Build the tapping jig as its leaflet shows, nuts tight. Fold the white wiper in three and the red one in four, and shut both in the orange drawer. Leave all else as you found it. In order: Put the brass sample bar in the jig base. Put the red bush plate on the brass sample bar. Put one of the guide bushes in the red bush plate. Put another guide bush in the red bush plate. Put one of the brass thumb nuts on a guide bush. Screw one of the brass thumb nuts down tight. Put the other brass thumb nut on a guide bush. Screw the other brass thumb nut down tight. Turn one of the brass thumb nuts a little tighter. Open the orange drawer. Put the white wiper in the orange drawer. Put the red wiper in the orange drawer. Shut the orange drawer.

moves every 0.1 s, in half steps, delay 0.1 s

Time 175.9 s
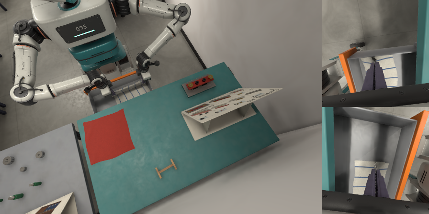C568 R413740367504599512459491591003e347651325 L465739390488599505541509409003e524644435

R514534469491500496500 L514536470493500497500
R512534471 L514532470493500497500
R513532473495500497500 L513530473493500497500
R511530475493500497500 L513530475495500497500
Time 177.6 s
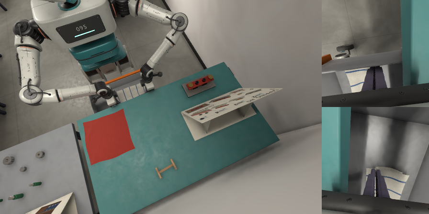C568 R419754354508600504459500591009e349658327 L471754377492600496541500409004e521650427

R503500495 L501500496
R503500495 L501500496
R503498495 L501498494
R505498493 L502498491
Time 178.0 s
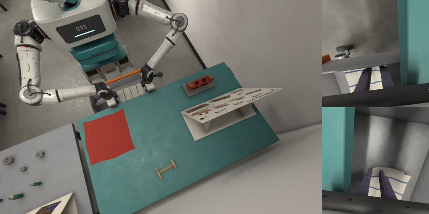C568 R420755353508600504459500591024e349658327 L471754376492600496541500409024e521650427

R504498491 L504498491
R504496491 L506496491
R503478493 L505478495
R502452498e498466492 L502452498
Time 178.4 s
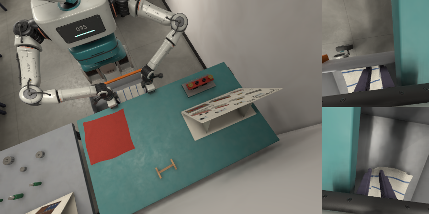C568 R421754351508600504459500591024e349658327 L472754374492600496541500409024e521650426

R500430500 L500430500
R498420500 L500418502
R498410500 L500410502
R496400499 L500400500
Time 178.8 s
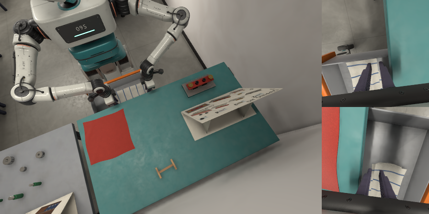C568 R421740351509600503459501591024e348649325 L473740374492600496541500409024e523644430

R490402484 L495402487
R482410463500500502505 L489412466502500500505
R473438438500502502500 L477438437502502500500e481468439
R464468418500502500509 L468468413500502500508e468474413
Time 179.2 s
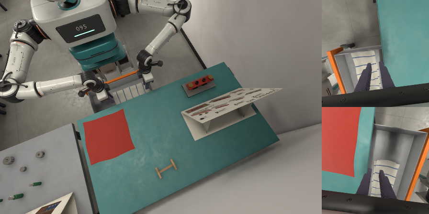C568 R418718347508600503459501591024e342638323 L472718371492600496541500409024e523635430

R460488406502502500500e447490501 L463486401500502500500e458488405
R460494404500502502503 L461492400500502500503e452500406
R460494404498502500500 L461496402500502500500
R458496405500504500503 L463496401498502500504
